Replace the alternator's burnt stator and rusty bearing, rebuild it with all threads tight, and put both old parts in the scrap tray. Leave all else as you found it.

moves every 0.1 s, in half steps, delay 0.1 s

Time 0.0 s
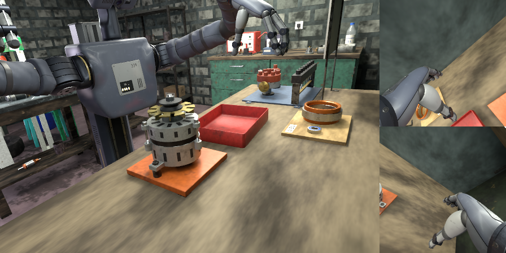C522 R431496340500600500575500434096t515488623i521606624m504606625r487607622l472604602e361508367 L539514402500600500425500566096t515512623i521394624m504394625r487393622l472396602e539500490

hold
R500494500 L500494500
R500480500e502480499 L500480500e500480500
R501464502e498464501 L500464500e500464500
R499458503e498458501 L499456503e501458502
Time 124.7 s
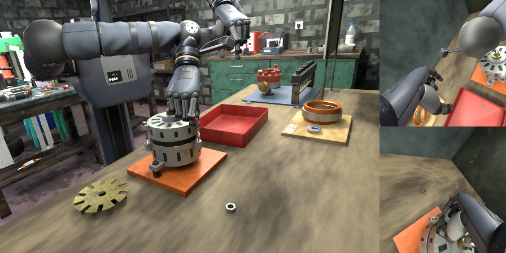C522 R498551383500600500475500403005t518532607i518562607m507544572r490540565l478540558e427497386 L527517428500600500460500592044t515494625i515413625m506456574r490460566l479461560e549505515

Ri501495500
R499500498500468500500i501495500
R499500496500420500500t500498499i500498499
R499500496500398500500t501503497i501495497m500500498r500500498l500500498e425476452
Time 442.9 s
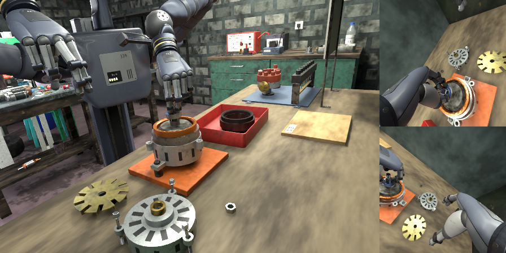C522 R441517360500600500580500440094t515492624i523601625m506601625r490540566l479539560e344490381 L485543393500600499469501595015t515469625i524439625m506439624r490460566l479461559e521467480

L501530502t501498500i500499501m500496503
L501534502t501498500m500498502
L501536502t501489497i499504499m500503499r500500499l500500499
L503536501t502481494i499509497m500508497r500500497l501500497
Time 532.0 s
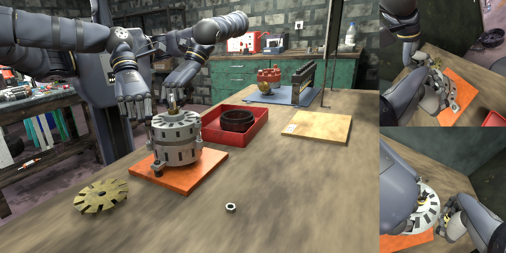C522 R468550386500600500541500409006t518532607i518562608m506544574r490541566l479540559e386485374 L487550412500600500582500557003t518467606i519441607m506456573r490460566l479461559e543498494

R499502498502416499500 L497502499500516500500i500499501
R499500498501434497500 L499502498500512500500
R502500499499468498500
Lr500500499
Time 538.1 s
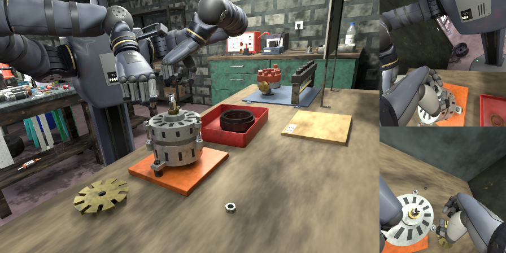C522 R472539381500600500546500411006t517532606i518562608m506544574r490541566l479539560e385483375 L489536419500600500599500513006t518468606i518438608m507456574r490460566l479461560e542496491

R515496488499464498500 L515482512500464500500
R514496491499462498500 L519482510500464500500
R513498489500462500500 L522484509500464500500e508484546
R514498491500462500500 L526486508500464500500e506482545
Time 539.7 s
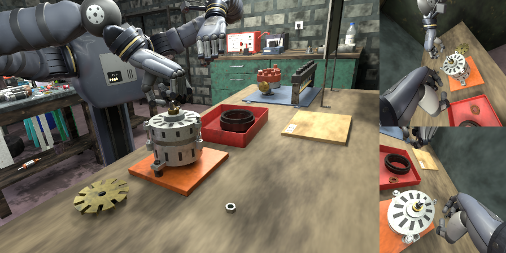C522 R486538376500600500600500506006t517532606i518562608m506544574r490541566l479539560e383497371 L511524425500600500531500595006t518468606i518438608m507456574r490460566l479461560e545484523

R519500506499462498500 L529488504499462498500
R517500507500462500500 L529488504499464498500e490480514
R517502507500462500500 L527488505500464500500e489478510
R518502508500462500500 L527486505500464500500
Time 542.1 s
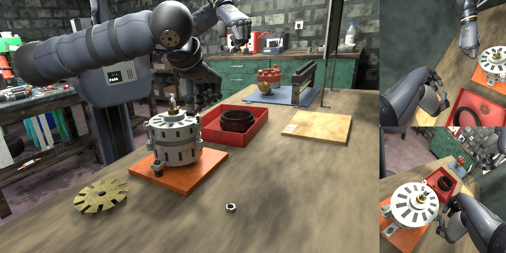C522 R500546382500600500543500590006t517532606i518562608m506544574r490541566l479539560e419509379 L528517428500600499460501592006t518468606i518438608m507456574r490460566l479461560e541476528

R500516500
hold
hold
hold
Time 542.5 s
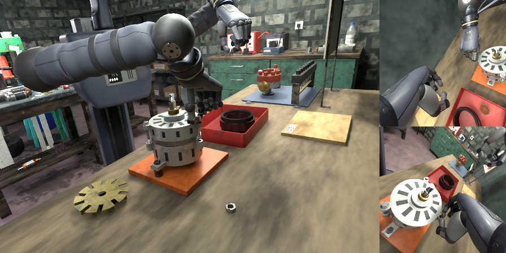C522 R501550382500600500543500590006t517532606i518562608m506544574r490541566l479539560e419511379 L528518428500600499460501592006t518468606i518438608m507456574r490460566l479461560e541476528

R500498500500502500500t500505500i501495500
R500498500500510500500
R499500498500546500500i500495500e449492476
R497500497500584500500t500499500i500499500
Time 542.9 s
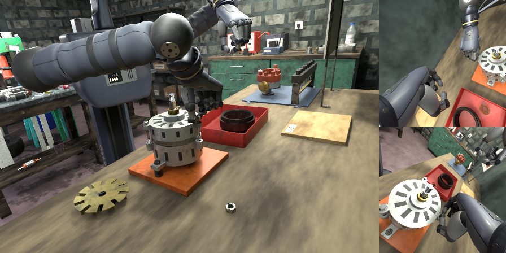C522 R501550383500600500550500587001t517535607i519559608m506544574r490541566l479539560e418511379 L528518428500600499460501592006t518468606i518438608m507456574r490460566l479461560e540476528

R495500498499596498500t500500498i500497498m500500499r500500499l500500499e409476467
R496500499501594497500t501503497i501494496m500500497r500500497l500500497e427456480
R496498501501588497500t501506496i502492495
R496498501502582499500t501505497m500500497r500500497l501500497
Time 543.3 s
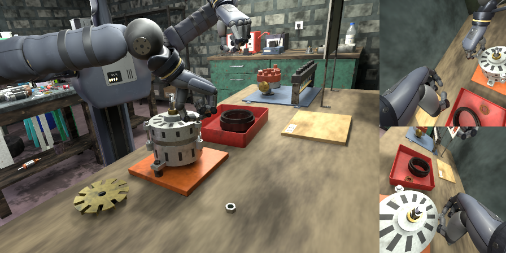C522 R500550382500600500594500535001t518535605i518558608m506544572r491541564l479539558e401505372 L528517427500600499460501592006t518468606i518438608m507456574r490460566l479461560e541476528

R497500503502578499500t501507497i502492496m500500497r499500497e484434510
R496500501500578500500i501492496m500500497l501501498
R497500503500578500500m500500497r500500497l500500498e514458514
R499500503500572500500m500500497l500500498e522494507
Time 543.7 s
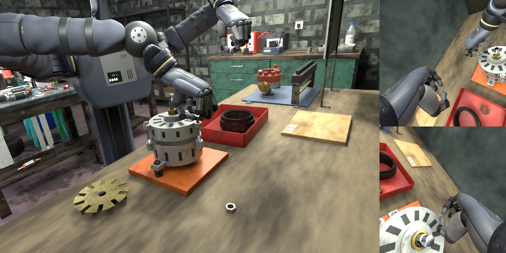C522 R500550382500600501597500476001t518535606i519558608m506544568r490540561l479540555e397492374 L528518428500600500460501592006t518468606i518438608m507456574r490460566l479461560e541476528

R500500500498546501500t501506497m500500497r500501497l500500498
R500500500t501503499i501496498m500500497l500501498
Rm500500499l500501500
R498500501500500500500t500503499m500500502r500501501
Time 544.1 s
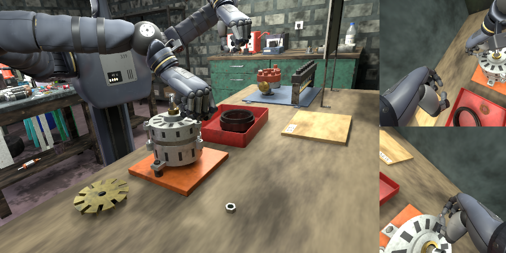C522 R500550382500600500587500451001t518535606i519557608m506544565r490541558l479540552e400491375 L528518428500600499460501592006t518468606i518438608m507456574r490460566l479461560e540476528

hold
R500500500500508500500
R499500503500544500500m500500501r500500501l500499501
R499500503501582502500
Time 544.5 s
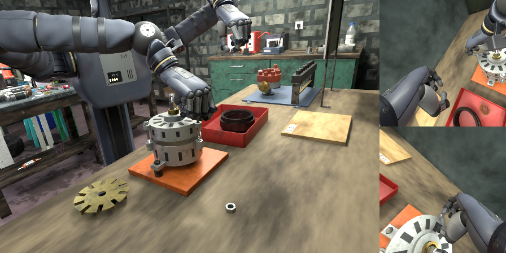C522 R499550382500600500583500445001t518535606i519557608m506544567r490542559l478541553e400491375 L528517427500600499460501592006t518468606i518438608m507456574r490460566l479461560e540476528

R499500503501600502500
R499500503500608500500m500500501l501500501e586484543
R499500503498610501500
R501500502499610503500
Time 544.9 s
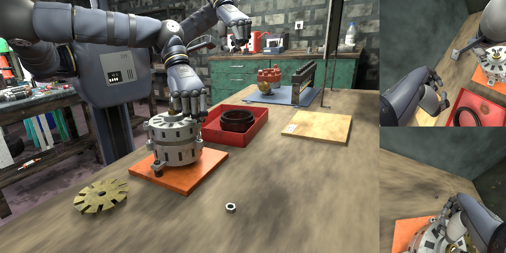C522 R499550383501600501522500403001t518535606i519557608m506544568r490542560l479540554e414487382 L528517428501600499460501592006t518468606i518438608m507456574r490460566l479461560e540476528

R501500504501608502500e585516554
R501502504500604500500
R501500504500568500500
R499500503501526502500
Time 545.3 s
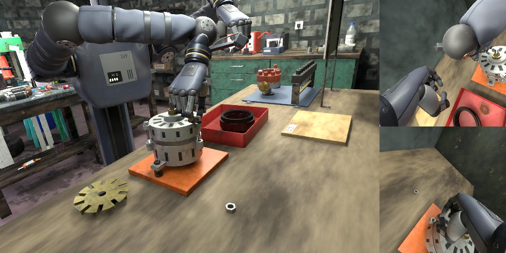C522 R499550383501600500448500414001t517535606i519557608m506544568r490542560l479540555e432490393 L528518428501600499460501592006t518468606i518438608m507456574r490460566l479461560e540476528

hold
hold
R501500502500498500500t500502499i500497498e498512494
R501500502500490500500t500501500i500499500e493518488
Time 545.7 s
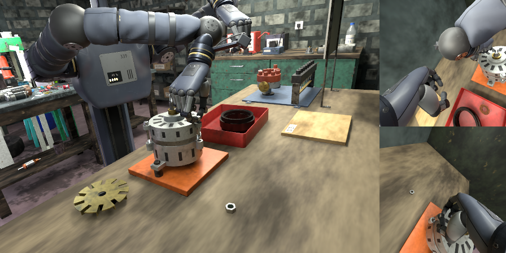C522 R499550383500600500444500417001t517535606i519557608m506544568r490542560l479540555e435491395 L528518428500600499460501592006t518468606i518438608m507456574r490460566l479461560e540476528

R498502501500454500500t500499500i500501500e468506469
R497500499500414500500t500498500i500502500
R499500498500396500500t500497501i500503500
R499500498500392500500t500498500i500502500e416488450
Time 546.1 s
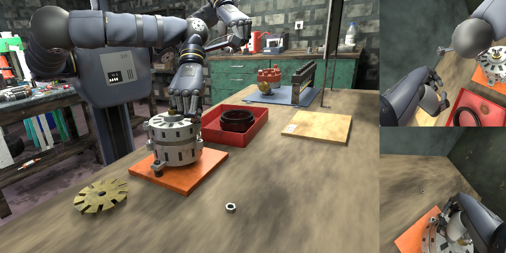C522 R499550383500600500485500401003t517534606i518559608m506544568r490542560l479540555e428493388 L528518428500600499460501592006t518468606i518438608m507456574r490460566l479461560e540476528

R499500498500392500500i500502500m500500502r500500502l500500501
R499500498502392499500m500500504l500500502e409508454
R501500497502392499500m500500504l500500503
R501498497501394497500m500500503r500500502l500500502
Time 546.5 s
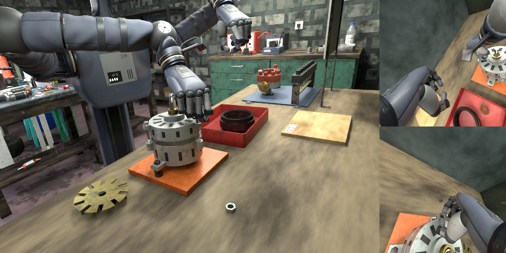C522 R499550383499600500562501422005t517533606i518562608m506544571r490542562l479540556e409492378 L528517428500600499460501592006t518468606i518438608m507456574r490460566l479461560e540476528

R501500497499402498500m500500502l500500502e442530476
R501500497499412498500r500500502
R503500497502418499500t500500501m500500501
R503500497502418499500r500499501l500499501
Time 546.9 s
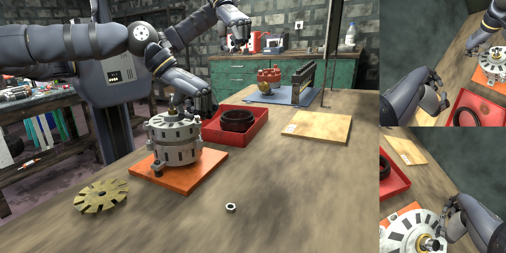C522 R500550383500600500598500482005t517533606i518562608m506544573r490542564l478540559e397498372 L528517428500600499460501592006t518468606i518438608m507456574r490460566l479461560e541476528

R504500499500418500500r500499501e516560496
R502500499500414500500e535582502
R502502499500408500500r500499501
R502502499500400500500
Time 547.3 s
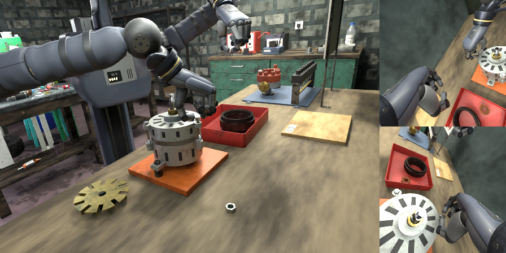C522 R500550382500600501590500544005t517533607i518562608m506544574r490541565l478539559e400512372 L528517428501600499460501592006t518468606i518438608m507456574r490460566l479461560e541476528

R503500503497394499500
R502500506499416498500t500505500i500495500
R501500502500460500500
R497498497498514501500t500499500i500495500
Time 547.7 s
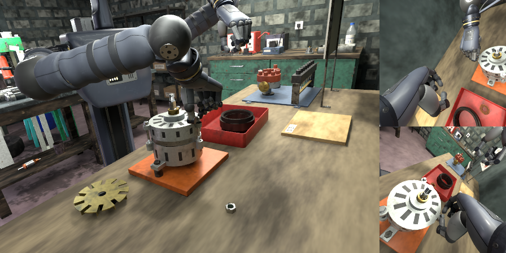C522 R501550383500600501545499589003t517534607i518559608m507544574r490540566l478539559e418516378 L528518428500600499460501592006t518468606i518438608m507456574r490460566l479461560e541476528

R497498497498566501500t500498499i500495500
R497500497498596501500t500499499i500499499
R497500497500600500500t501504498i501495497m500500499r500500499l501500499e416486469
R497500497499596498500t501509496i502491494m500500497r500500497l501500497
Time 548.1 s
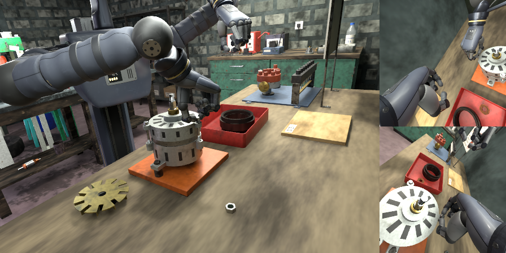C522 R500550383499600500582500557003t517533607i518557609m507544574r490540566l478539559e408517374 L528517428500600499460501592006t518468606i518438608m507456574r490460566l479461560e541476528

R497500497499592498500t501512494i502488493
R497500499499590498500t501510495m500500497r500500497l501500497
R496500499500590500500t502511495i503489494m500500497r500500497e491474499
R496500499500590500500i502488493m500500497l501501498
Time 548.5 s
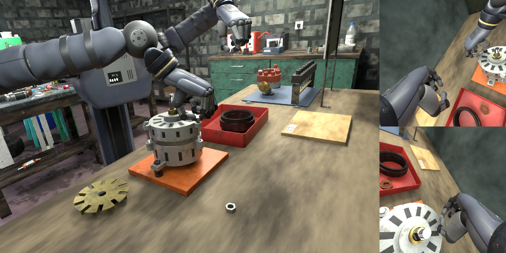C522 R500550382500600500600500492000t517535606i519556608m507544570r491540562l479539556e397510371 L528517428500600499460501592006t518468606i518438608m507456574r490460566l479461560e540476528

R497500503499592498500m500500497r500500497l500500498
R498500505499600498500m500500497l500500498
R499500504500608500500t504509495m500500497r499501497l500500498e571476525
R499500504499610503500
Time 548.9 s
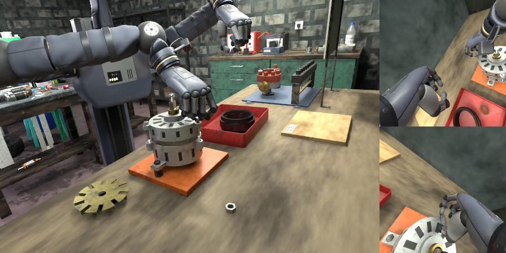C522 R499550382501600501569500428000t516537606i525555608m507544566r491540559l479539553e403506373 L528518428500600500460501592006t518468606i518438608m507456574r490460566l479461560e541476528

R499500504498610501500i496489492m500501497l500501499
R499500504498608501500e588480549
R499502504501608502500t505510495r500501499l500501499e584450561
R498502507501610502500e582440573
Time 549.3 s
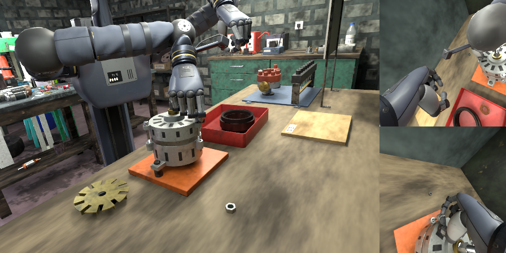C522 R499550383501600501495501400000t516536606i521556608m507545563r490541557l479540552e421502381 L528517427500600500460501592006t518468606i518438608m507456574r490460566l479461560e540476528

R500500506498592501500t503506497i500492496e568464565
R501500504498550501500t499501499i500498499r500499500
R501500502500498500500t499499500i501501500l500499501e503482508
R500500500500442500500t499497500i500502499e464460483
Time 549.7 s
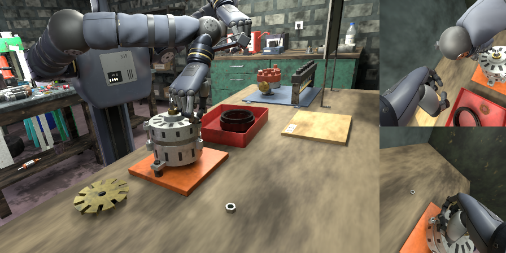C522 R499550383501600500446501416000t517536605i521557609m507545563r490541557l478541551e434494393 L528518428500600500460501592006t518468606i518438608m507456574r490460566l479461560e540476528

R497500499498406501500t499496501i500503500
R497500499500394500500
R499500498500392500500t500499500i500502500
R501500496500392500500
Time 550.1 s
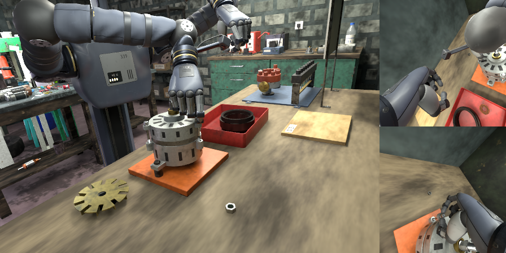C522 R499550383500600500511500401005t516532606i521560608m507545563r490540557l478540552e422488386 L528517428500600499460501592006t518468606i518438608m507456574r490460566l479461560e540476528

R501498497500392500500i499502500m500499504r500500503l501500502
R501498497499394498500i498501500m500498507r500499504l501499503e418522462
R501500497501400497500t501500501m500498507r500501505
R501500497502410499500i498500500m500500506r500500505l500500502
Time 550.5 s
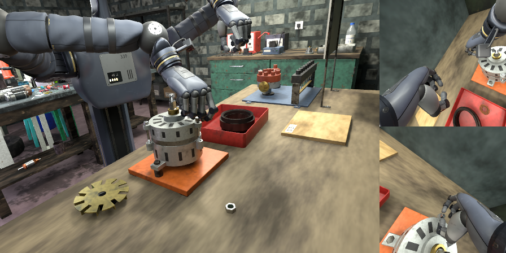C522 R499550383500600500580500440005t517533606i520562608m507543568r490540560l479539555e404492376 L528517428500600499460501592006t518468606i518438608m507456574r490460566l479461560e540476528

R501500497500418500500m500501504r500501503l500500502
R503500497499420498500m500501503r500500502
R503500497501420497500r500500502l500500502
R502500499500418500500e513560495
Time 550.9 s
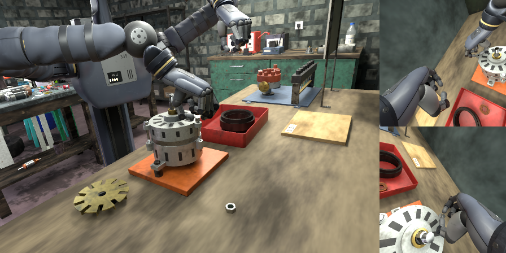C522 R500550383500600500600500498005t517533607i518562608m507544573r490540564l478539557e396500372 L528517428500600499460501592006t518468606i518438608m507456574r490460566l479461560e540476528

R502500499498412501500l501500502e539582503
R502502499500406500500
R502504499500400500500
R503500503498394501500i500499500l500500501
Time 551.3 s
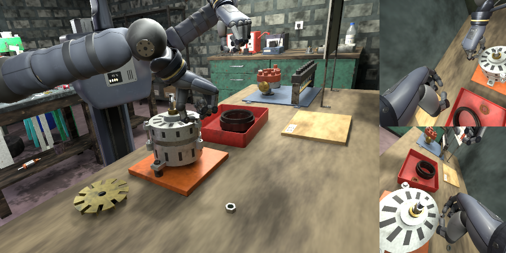C522 R500550382500600501579500561005t517533607i518562608m507544574r490540566l479539559e404514373 L528518427500600500460501592006t518468606i518438608m507456574r490460566l479461560e540477528

R502500506500420500500t500505500i500495500
R501500504500464500500i500494500
R497500497498520501500t500499500i500494500
R497500497498572501500i501494499
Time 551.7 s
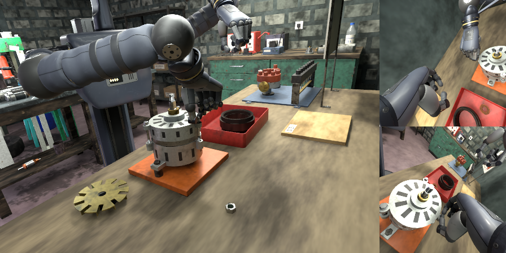C522 R501550383500600501546499589001t517535607i518557609m507544574r490540566l479539560e419515379 L528518428500600499460501592006t518468606i518438608m507456574r490460566l479461560e540477528

R497500497498598501500t501501498i501497498e405496462
R497500497499600498500t501504498i501496497m500500498r500500498l500500498
R496502495499596498500t501505498m500500497r500500497
R497500497499592498500t500505498i501493496m500500497r500500497l501500497e454458489
